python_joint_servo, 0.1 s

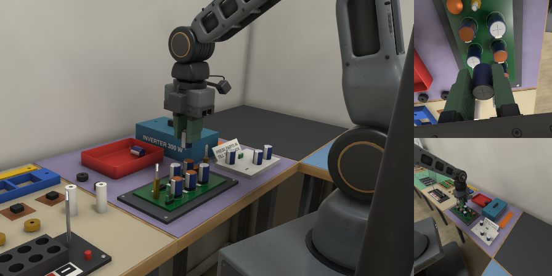R joints -16 8 118 -1 54 90, 418 104 130, 0 -1 -100, -96 -29 0, 24. Torso joints 421. Base. Camera -208 537 378, 75 -58 -32, -59 -80 7
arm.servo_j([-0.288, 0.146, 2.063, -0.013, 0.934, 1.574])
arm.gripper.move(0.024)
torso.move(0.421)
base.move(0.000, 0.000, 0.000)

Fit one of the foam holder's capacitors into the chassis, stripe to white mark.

arm.servo_j([-0.400, 0.238, 2.031, -0.004, 0.874, 1.682])
arm.gripper.move(0.000)
